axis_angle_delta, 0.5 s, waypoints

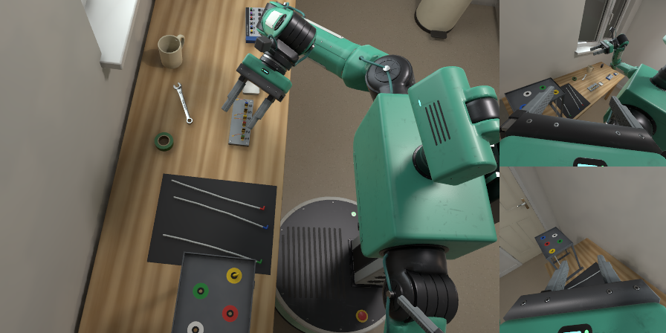R 441 -118 516, 53 71 -46, 80 -60 1, 58. L 205 315 596, 53 -77 -35, -81 -58 6, 110. Camera 462 369 1364, -5 -40 -92, -100 -2 6

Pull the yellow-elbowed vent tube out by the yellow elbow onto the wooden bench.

right position: 0.4 17.8 -5.2; rotation: -0.27 0.26 -0.93 13.4
left position: 0.0 0.1 0.0; rotation: -0.16 -0.83 -0.53 0.1
